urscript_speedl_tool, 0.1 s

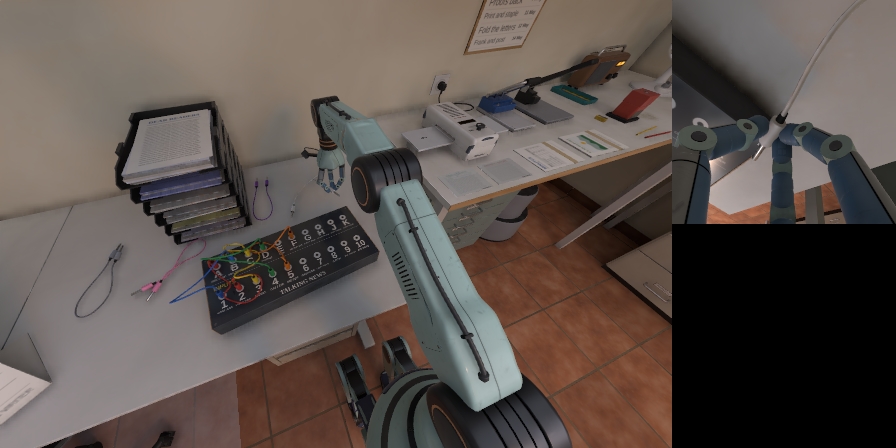R -11 548 604, 7 99 -13, 75 4 66, 7, tips 0 -23 146, 4 1 146, -6 2 147. Base. Camera 1394, 0 79 62, 100 0 0

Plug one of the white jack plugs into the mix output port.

speedl(in_tool([0.002, -0.121, -0.262, 0.21, 0.28, -0.44]), a=5)
rq_move(233)
set_thumb([0.000, 0.025, -0.013])
set_index([-0.018, -0.010, -0.019])
set_middle([0.020, -0.015, -0.015])
set_base([0.000, 0.000, 0.00])
